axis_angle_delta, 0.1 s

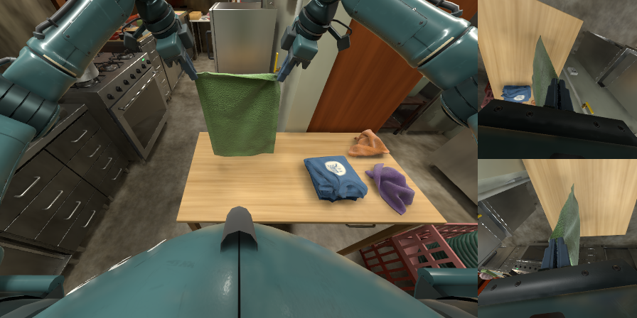R 601 -126 1219, 33 24 -91, -94 8 -32, 4. L 603 135 1222, 34 -24 -91, 94 10 33, 3. Base. Head 0 49. Camera 107 0 1410, 66 0 -75, 0 -100 0

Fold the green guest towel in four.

right position: 0.0 0.0 0.0; rotation: 0.39 0.11 -0.92 0.2; gripper: 0.2
left position: 0.0 0.0 0.0; gripper: 0.0
base: 0.0 0.0 0.0
head: 0.1 0.0
